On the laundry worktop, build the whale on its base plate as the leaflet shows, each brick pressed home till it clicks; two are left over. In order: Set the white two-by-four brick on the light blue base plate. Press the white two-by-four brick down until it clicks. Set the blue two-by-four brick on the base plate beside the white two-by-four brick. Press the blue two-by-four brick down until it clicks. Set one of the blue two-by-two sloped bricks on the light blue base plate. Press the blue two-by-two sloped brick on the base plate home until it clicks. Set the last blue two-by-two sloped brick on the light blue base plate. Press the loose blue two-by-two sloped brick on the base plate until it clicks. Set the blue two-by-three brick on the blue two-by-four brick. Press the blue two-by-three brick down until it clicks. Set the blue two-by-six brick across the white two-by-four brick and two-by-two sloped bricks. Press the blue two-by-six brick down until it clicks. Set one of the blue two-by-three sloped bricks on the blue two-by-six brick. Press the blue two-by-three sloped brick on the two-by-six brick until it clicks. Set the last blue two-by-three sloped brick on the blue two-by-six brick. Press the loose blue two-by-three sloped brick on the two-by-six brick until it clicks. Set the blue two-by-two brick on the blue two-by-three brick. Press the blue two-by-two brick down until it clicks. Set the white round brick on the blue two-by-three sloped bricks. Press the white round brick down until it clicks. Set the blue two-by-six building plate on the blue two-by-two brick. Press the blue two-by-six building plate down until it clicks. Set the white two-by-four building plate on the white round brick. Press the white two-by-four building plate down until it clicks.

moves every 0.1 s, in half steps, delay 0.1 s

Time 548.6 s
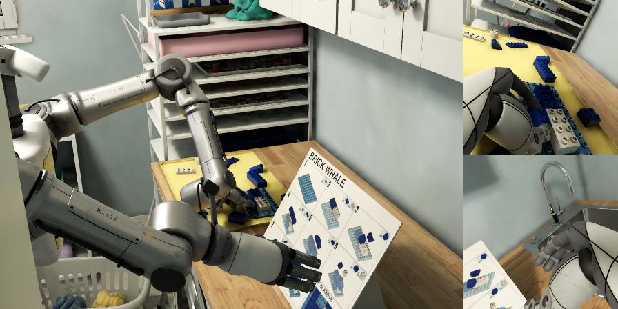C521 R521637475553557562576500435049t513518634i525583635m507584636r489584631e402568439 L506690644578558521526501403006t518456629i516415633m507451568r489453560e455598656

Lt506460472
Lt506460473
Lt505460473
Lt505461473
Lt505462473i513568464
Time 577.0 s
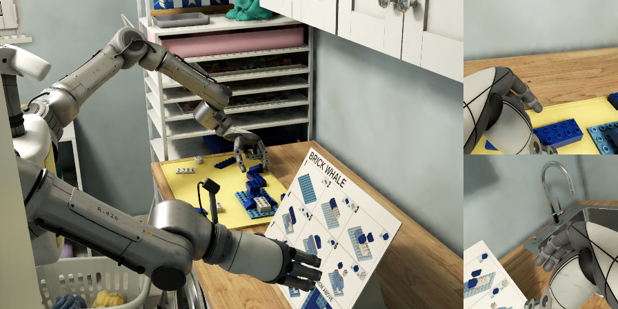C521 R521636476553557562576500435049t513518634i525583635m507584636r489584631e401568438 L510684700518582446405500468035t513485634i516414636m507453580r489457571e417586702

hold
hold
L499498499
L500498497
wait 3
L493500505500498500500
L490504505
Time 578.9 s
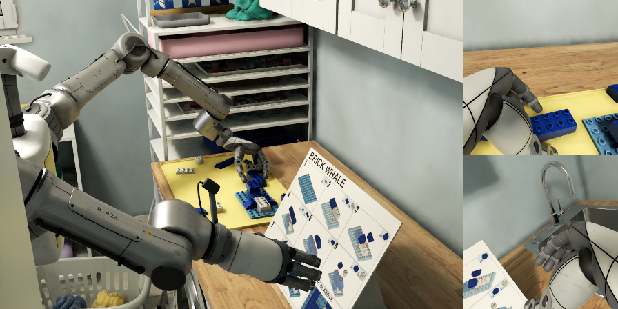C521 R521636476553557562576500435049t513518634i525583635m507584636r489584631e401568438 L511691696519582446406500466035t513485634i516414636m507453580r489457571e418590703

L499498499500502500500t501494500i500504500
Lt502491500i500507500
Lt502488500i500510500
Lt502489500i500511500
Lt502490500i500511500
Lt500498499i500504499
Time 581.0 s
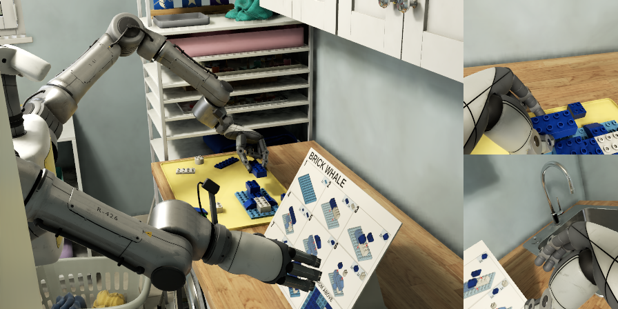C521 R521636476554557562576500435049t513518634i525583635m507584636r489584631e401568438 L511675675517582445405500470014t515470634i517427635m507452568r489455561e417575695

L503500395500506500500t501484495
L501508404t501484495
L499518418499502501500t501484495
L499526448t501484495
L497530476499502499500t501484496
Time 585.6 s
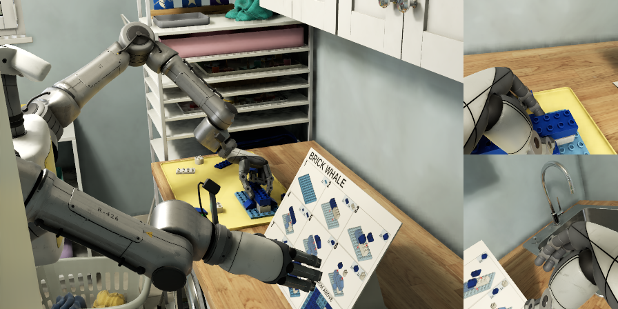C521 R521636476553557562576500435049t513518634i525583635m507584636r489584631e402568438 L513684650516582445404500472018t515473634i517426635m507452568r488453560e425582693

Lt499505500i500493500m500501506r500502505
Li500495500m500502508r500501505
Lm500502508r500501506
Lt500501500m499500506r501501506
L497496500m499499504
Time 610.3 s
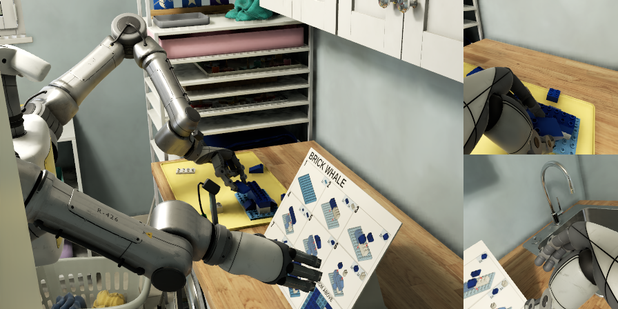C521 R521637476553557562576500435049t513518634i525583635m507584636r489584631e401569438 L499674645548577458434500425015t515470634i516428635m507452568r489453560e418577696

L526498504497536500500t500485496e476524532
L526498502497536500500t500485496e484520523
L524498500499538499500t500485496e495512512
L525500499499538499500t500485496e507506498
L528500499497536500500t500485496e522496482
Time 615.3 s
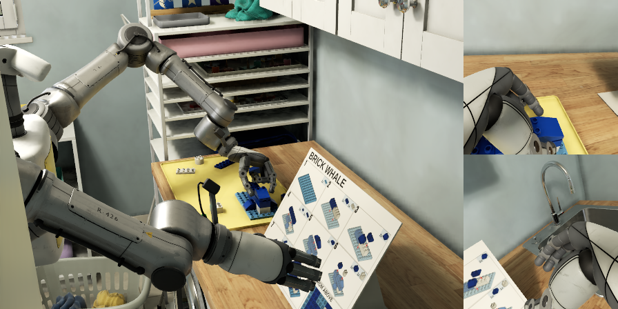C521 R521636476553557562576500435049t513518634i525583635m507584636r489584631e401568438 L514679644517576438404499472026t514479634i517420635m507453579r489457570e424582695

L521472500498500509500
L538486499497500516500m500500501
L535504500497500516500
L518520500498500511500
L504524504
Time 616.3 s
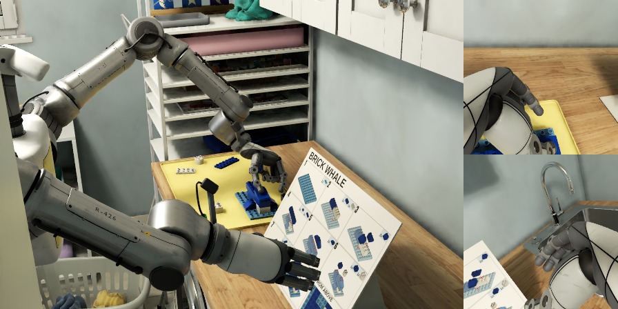C521 R520636475554557562576500435049t513518634i525583635m507584636r489584631e402568438 L520679643509575435405487473026t514479633i517420635m507453580r489457571e435576677

L497532506
L498528509t500500501
L496516510
L495502509
L496490504t500501501
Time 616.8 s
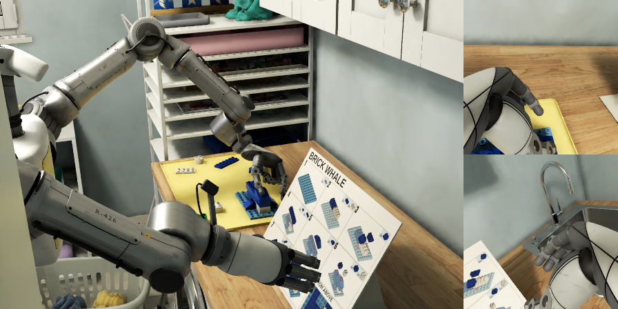C521 R521637475553557562576500435049t513518634i525583635m507584636r489584631e402568439 L521679643508575435405486472025t514478634i516420635m507453580r489457571e436575676

L497478506
L498466517
L499464528
L498478523t500500499
L501492511500500500500
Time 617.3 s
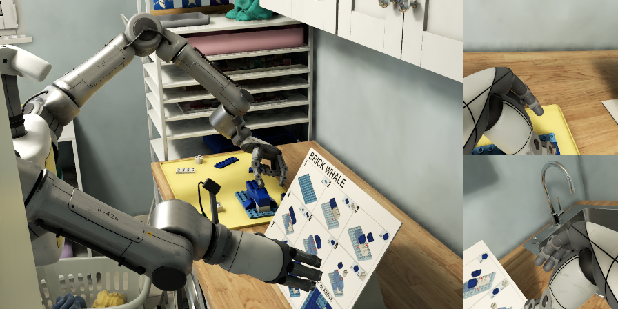C521 R521636476554557562576500435049t513518634i525583635m507584636r489584631e401568439 L521674647509576435405488472026t514479635i517420635m507453580r489457571e433572676

hold
hold
L492500490
L489504482
L492518485
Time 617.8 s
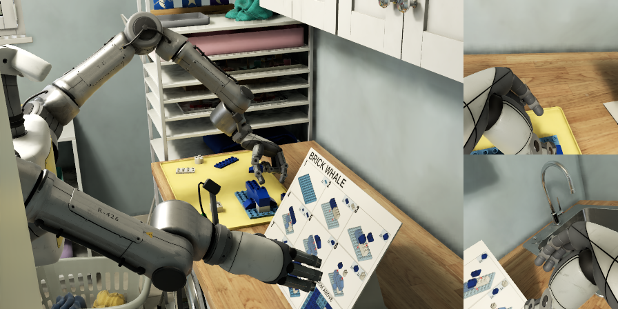C521 R521636476553557562576500435049t513518634i525583635m507584636r489584631e401568438 L521673647509576435405487473026t514479634i516420635m507453580r489457571e433571676

L497530494499500499500
L497530500
L497522503
L497516503
L494524503
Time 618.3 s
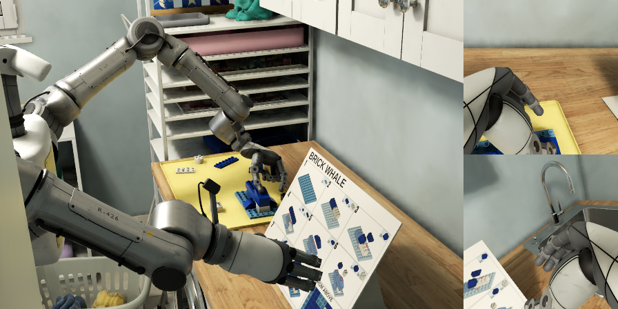C521 R521636476554557562576500435049t513518634i525583635m507584636r489584631e401568438 L521679645509575435405488473027t514479634i516420635m507453580r489457571e434576679

L496530504t500500501
L499534507
L499534510
L496532510
L496520510
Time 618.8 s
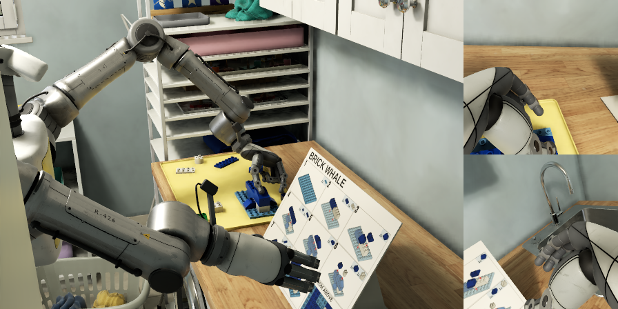C521 R520636475554557562576500435049t513518634i525583635m507584636r489584631e402568439 L521679644508574434405486472025t514478634i516420635m507453580r489457571e436577678

L496504507
L496488504
L496474504
L498462517
R493496499500500500500 L500464530
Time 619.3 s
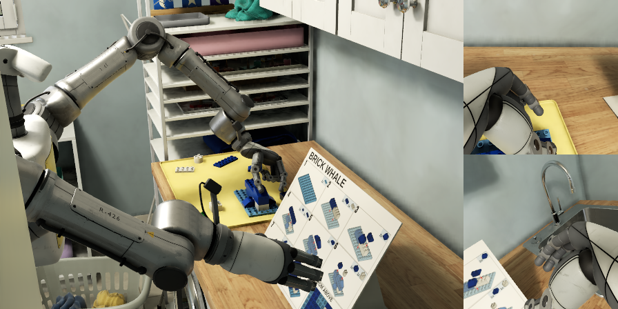C521 R521637476553557562576500435049t513518634i525583635m507584636r489584631e402568439 L521678646509575435405487472026t514479635i516420635m507453580r489457571e434574678

L500478524
L501492511
hold
hold
L492494517499494499500t500501499i500498500
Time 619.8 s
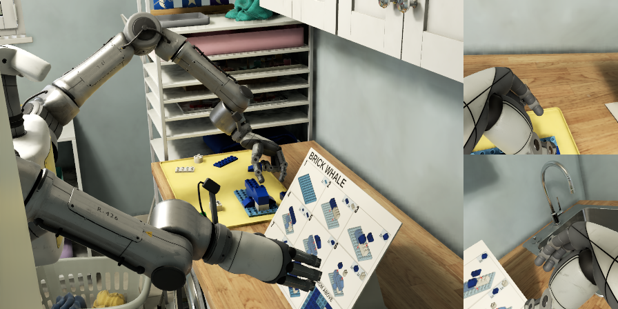C521 R521636476553557562576500435049t513518634i525583635m507584636r489584631e401568439 L521673650509575435405488473026t514479635i517420635m507453580r489457571e433572677

L488488535499486499500t499505499i499494500
L483484555498480496500t499506499i500493500
L481482566497474494500t499505500
L480486573494468495500
L480490573494466495500
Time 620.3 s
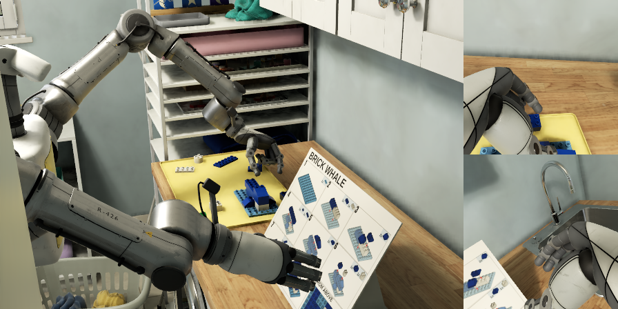C521 R521636476553557562576500435049t513518634i525583635m507584636r489584631e401568439 L519670660520574436409490460035t513484634i516414635m507453580r489457571e426570684

L478496569495464493500
L479500565497464492500
L481502563497464492500
L481506563497464492500e442560567
L480508560497464492500e450560555
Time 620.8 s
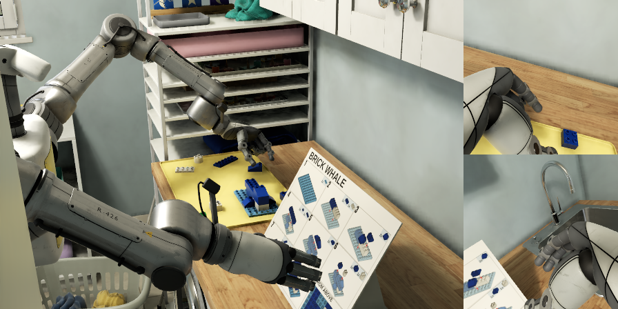C521 R521636476553557562576500435049t513518634i525583635m507584636r489584631e401568438 L515669678545570444427493433036t513485634i516413635m507453580r489457571e409578703

L482510556497464492500
L483512555500464492500
L484514556500464492500
L484520556500464492500
L484524556500464492500
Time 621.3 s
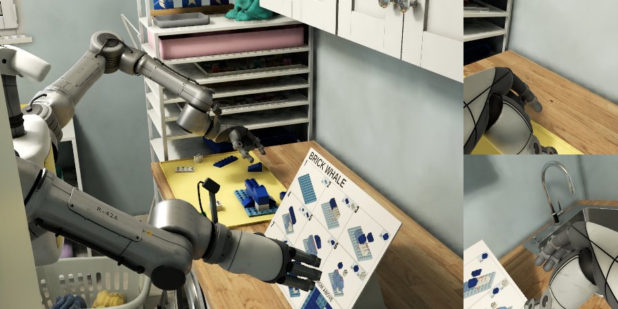C521 R521636476553557562576500435049t513518634i525583635m507584636r489584631e401568439 L512672695566565461452496412036t513485634i516413635m507453580r489457571e398592714

L483528557502464491500
L483530557502466491500e517528502
L484534556501468493500
L487534553503472494500
L488530543503478494500
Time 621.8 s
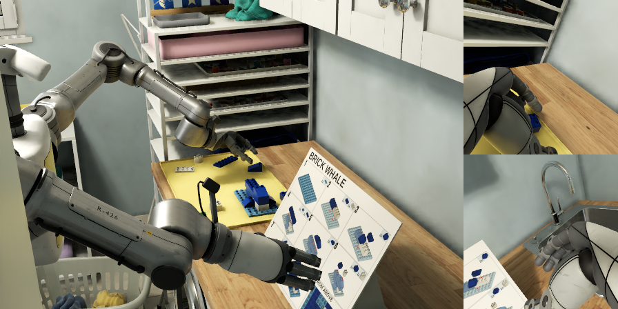C521 R521636476553557562576500435049t513518634i525583635m507584636r489584631e402568439 L508681713580559487484499401036t513485634i516413635m507453580r489457571e400601716

L490520532501484496500
L494510516
hold
L497500500
hold
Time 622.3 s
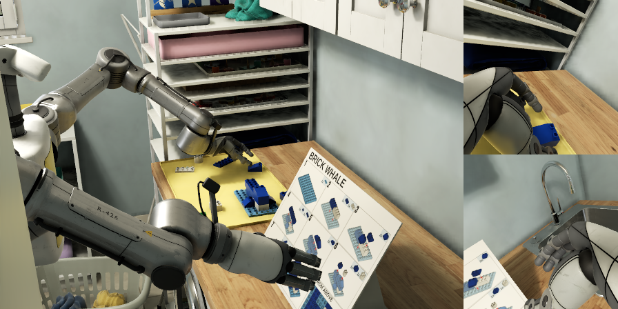C521 R521636476553557562576500435049t513518634i525583635m507584636r489584631e401568439 L507685719582557495494500400036t513485634i516413635m507453580r489457571e401604716

Lt501497500i500502500
L496500502500498500500t501494500i500505500
L496502504t502491500i500509500
L504510504500498500500t502490500i500511500
L514516502t502492500i500511500
L520524499t501492500i500511500
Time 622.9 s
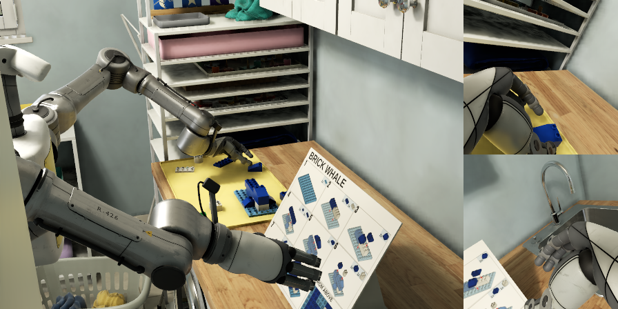C521 R521636476553557562576500435049t513518634i525583635m507584636r489584631e402568439 L507686720582558496495500400024t514477634i517421635m507453580r489457571e401605716

L517528499t501493500i500504500
L508522500t500498500i500504500
L501514499t500498500
Li499501500
Lt500495499i500505499m500500498r500500498
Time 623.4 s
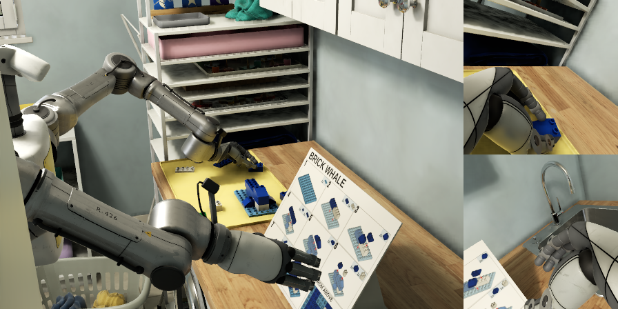C521 R520636476553557562576500435049t513518634i525583635m507584636r489584631e402568439 L511690720582557497495501400011t515469634i518431635m507453580r489457571e406608715

L501512499t500495499m500500497r500500497
Lt500494499i499505499m500500496r500500497
Lt500494499m500500497r500499497
L500510497t500494499m500500497
L500500497i500505499
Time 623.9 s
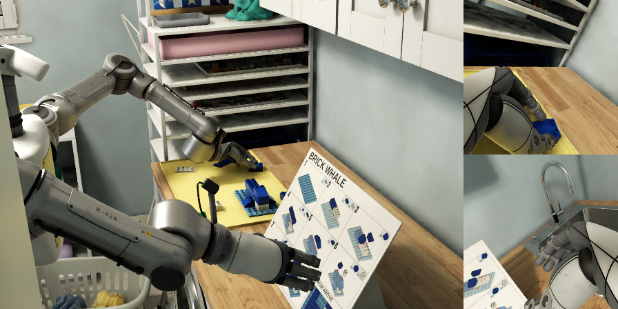C521 R521636476553557562576500435049t513518634i525583635m507584636r489584631e402568439 L511690720582557497496501400010t515469634i517432635m507453576r489456568e406608715

L501486496499502501500
L501464493499510501500t500494499i500506499r500500499e486472501
L496444486500520500500t500495499i500506499m500500499e469458504
L493440469500528500500t500493498i501507498m500499498r500499498
L494448456499534499500t500496499i501504499m500500497r500499497
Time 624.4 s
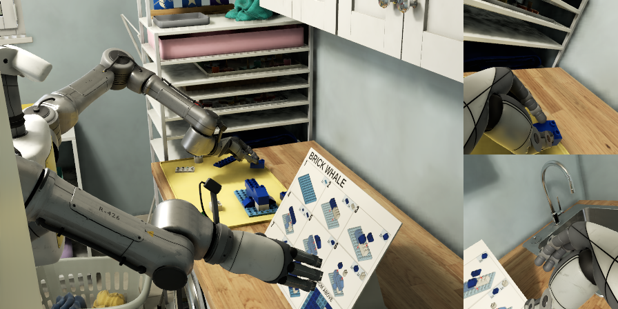C521 R521636476553557562576500435049t513518634i525583635m507584636r489584631e401568439 L511682717581558489486501401005t516465634i517435635m507453574r489456566e400601716

L496464451499536499500t500498499i500502499m500500497
L499476450500536500500t500498499
L499486448500538500500t500499499i500501499m500499500
L497488449500538500500t500498499i500502499m500500501r500500501e482508508
L497492449500536500500t500494499i501506499e485512508
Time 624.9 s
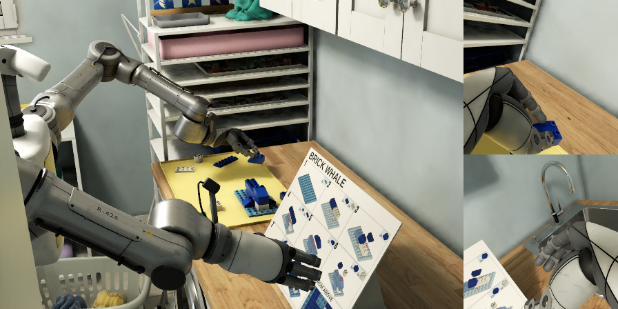C521 R521636476553557562576500435049t513518634i525583635m507584636r489584631e401568439 L511675704574558466458500409006t516465633i517435634m507453571r489455563e394598717

L496496451500536500500t501488497i502511497m500500499r500500499e492512506
L497498449499538499500t501486496i502513496m500499498e500510503
L499498450497538500500t501488496i502512496m500499497r500499497e508508500
L500500449499538501500t501492497i501508497
L502498448500536500500t500495498i500505498m500500498
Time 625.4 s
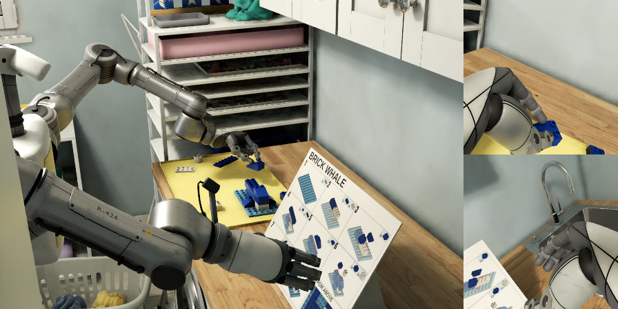C521 R521636476553557562576500435049t513518634i525583635m507584636r489584631e402568439 L510674688556558441428500431006t516465634i517435635m507452569r489454562e393600718

L501498445500536500500t500497499i500503499
L500498443500536500500t500496499m500500501r500500501
L498498439499536499500t500495499i501504499e548482476
L498500436499536499500t500496499
L502498435499532499500t500496499
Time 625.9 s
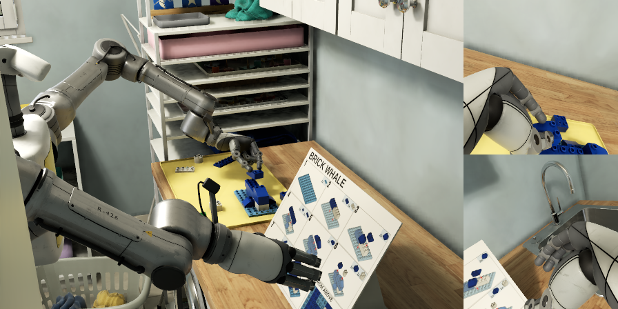C521 R521636476553557562576500435049t513518634i525583635m507584636r489584631e402568439 L509675673536558427410500456006t516465633i517435635m507452569r489454562e401596714

L500504438500528500500t500497499i500503499
L499510453500518500500t500497499
L497516473500508500500t500497499m500500501r500501501
L497514489t500497499
L497508497t500496499i500504499
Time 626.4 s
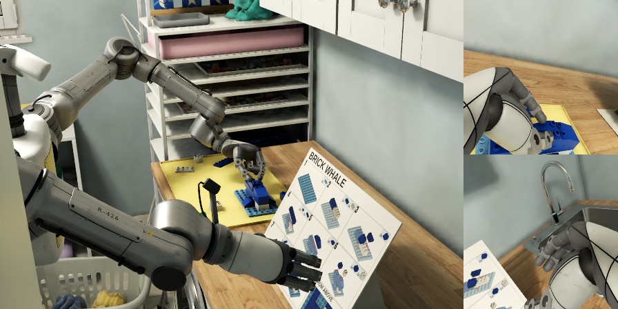C521 R521636476553557562576500435049t513518634i525583635m507584636r489584631e402568439 L509677660521558421403500475006t516465633i517435635m507452570r489454562e410595710

Lt500496499r500500499
Lt500494499i501506498m500500499
Lt500492498i501508497m500500498r500499498
Lt500490498i501510497
Lt501488496i502512496
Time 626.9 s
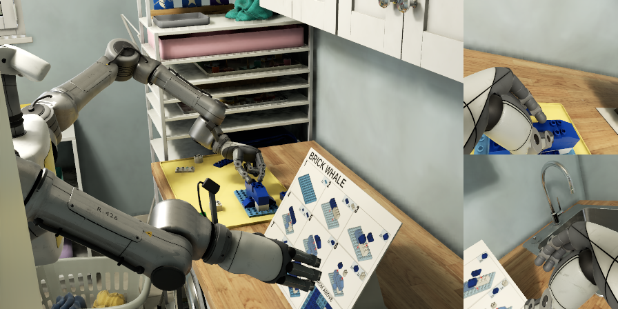C521 R521636476553557562576500435049t513518634i525583635m507584636r489584631e402568439 L509677659521557421403500475006t516465633i517435635m507452569r489454561e410596710

L501504501t501486496i502514496
L504506501t501489496i502512496
L504506501t500490497i501509497
Lt500493498i501506498
L501506501t500495499i500503499
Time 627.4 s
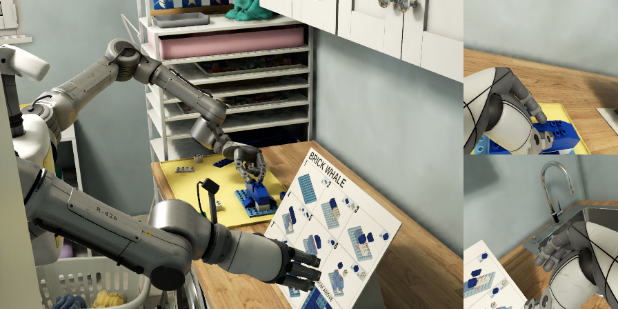C521 R521636476553557562576500435049t513518634i525583635m507584636r489584631e402568439 L510677659520557421403500475006t516466634i517436635m507452568r489454561e411596710

Lt500496499
Lt500496499i500502499m500500501r500500501
hold
Lt500493499i500504499
L501504501501500501500t501489497i501509497
L504504501t501486496i502512496r500500499
L504504501500500500500t501487496i502510496m500499499
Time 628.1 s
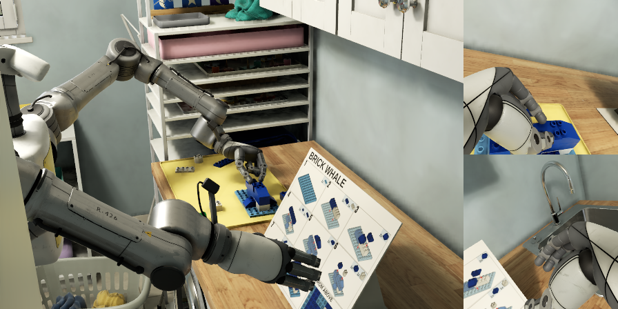C521 R521636476553557562576500435049t513518634i525583635m507584636r489584631e402568439 L511677659520557421403499475006t516466634i517436634m507452569r489454562e412596709

L503506503500500500500t500490497i501508498
R497498500 Lt501492498i501506498
Lt500492498
Lt500493498i500505498
Lt500495498i500503499
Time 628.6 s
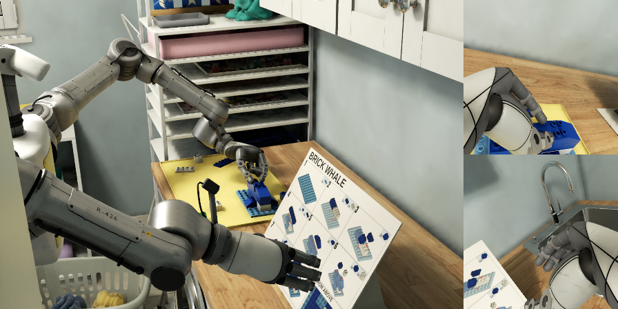C521 R521636476553557562576500435049t513518634i525583635m507584636r489584631e402568438 L511677659519557420403499476006t516466634i517436634m507451568r489454561e413596709

Lt500494498i500504499
L500504503501500501500t500492498i501506498
L503504503500500503500t501487497i502510497
L506504503t501485496i502512496
L504504501t501485496
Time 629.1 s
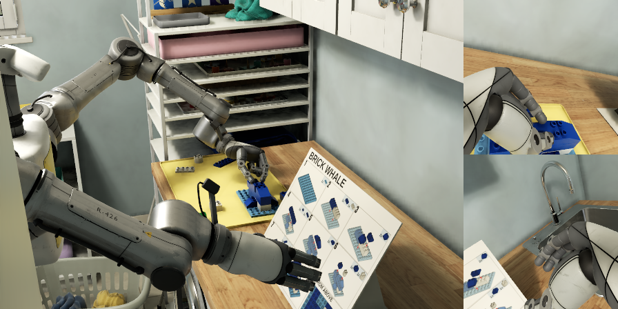C521 R521636476553557562576500435049t513518634i525583635m507584636r489584631e402568439 L512678659518557420403498476006t516466634i518436634m507451568r489454561e414595708

Lt501487496i501511496
Lt501491497i501507497
Lt500493498i500505498
Lt500495499i500503499
Lt501492498i501506498m500501501
L501504501500500500500t501486496i502512496
L503504500500502500500t501485495
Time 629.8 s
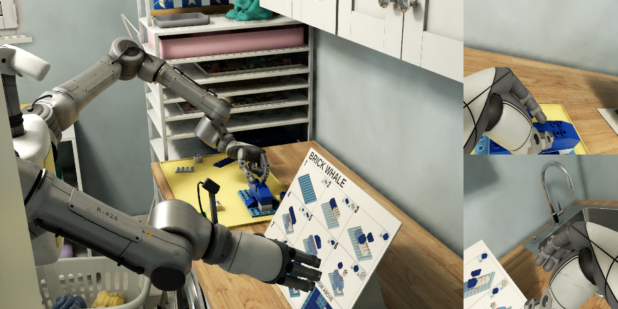C521 R521636476553557562576500435049t513518634i525583635m507584636r489584631e402568439 L513678659518557420403498476006t516466634i517436634m507452569r489454561e414595707

L503504503t501485495i502513496m500500499
Lt501485495i502512496
Lt501486496
Lt501488497i501510497
Lt501490497i501509497
Lt500492498i500507498
Lt500496499i500503499
L500504503t500497499i500502499m500500501r500500501
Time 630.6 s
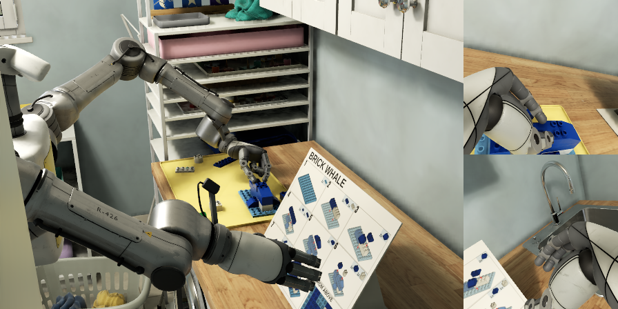C521 R521636476553557562576500435049t513518634i525583635m507584636r489584631e402568439 L513678659517557420403498477006t516466634i517436635m507452568r489454561e415595707

L500504503500498500500t500498500i500501500m500500503r500501502
L501504501t500499499i500499500m499501504r500501503
L501506499t500495498i500503499r500501503
Lt500494498i500504499m500500501r499500500
Lt500494499m500499499r500500499
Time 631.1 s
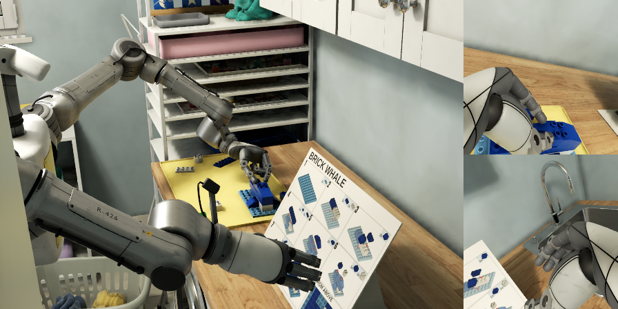C521 R521636476553557562576500435049t513518634i525583635m507584636r489584631e402568439 L514678659518557420403497476006t516466633i517436634m507453571r489455564e415595707

Lt501488497i502510497
Lt501485496i502512496m500499498r500499498
Lt501486496
Lt500492498i501506498m500500502r500500501
L500502500t499504500i500494500m500502505r500502506
Lt498512501i499485501m500501509r500502508
Lt498514501i499483501m500500504
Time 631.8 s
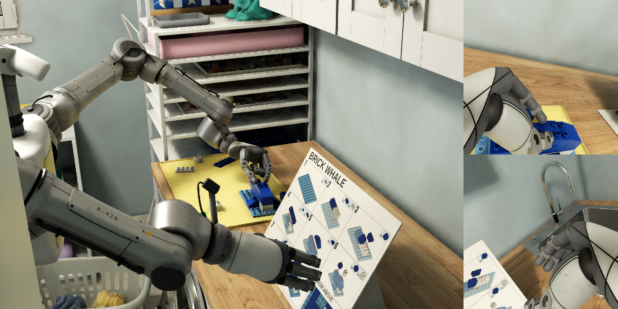C521 R521636476553557562576500435049t513518634i525583635m507584636r489584631e402568439 L514678659518557420403497476010t516468633i517431635m507453574r489456567e416595707

Lt498515501i499489501m500500502r500501505
Lt498510500m500500504
Lt500503500
Lt501498500
L497498500
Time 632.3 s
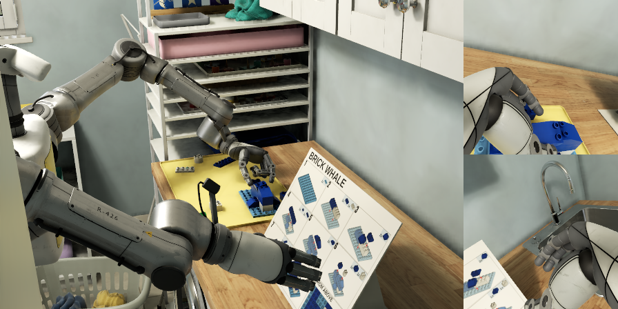C521 R521636476553557562576500435049t513518634i525583635m507584636r489584631e401568439 L514678659518557420403497476028t513481634i516420636m507453580r489457571e416596707

L497494500
L501482501
L506474503500500503500
L519482503498500509500
L531496501496500513500
L527510503496500513500
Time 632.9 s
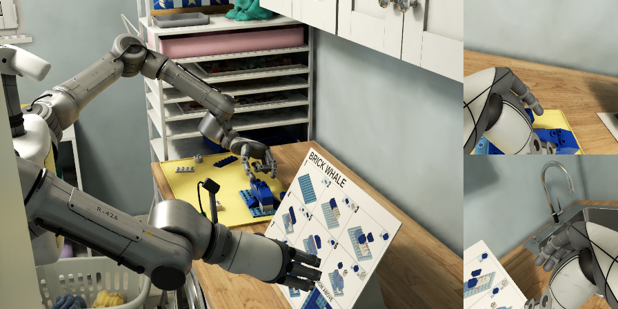C521 R521636476553557562576500435049t513518634i525583635m507584636r489584631e401568439 L516675660516557419403495476027t514479634i516420636m507453580r489457571e418592704

L514520502498500509500
L501520501
L496518502
L496524502
L497530500
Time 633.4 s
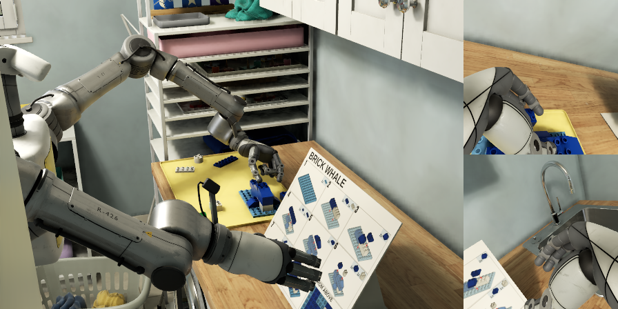C521 R521636476553557562576500435049t513518634i525583635m507584636r489584631e401568439 L520678660513556418404487477026t514478634i516420636m507453580r489457571e424592699

L497536500
L499540499
L497538497504500498500
hold
L498524493
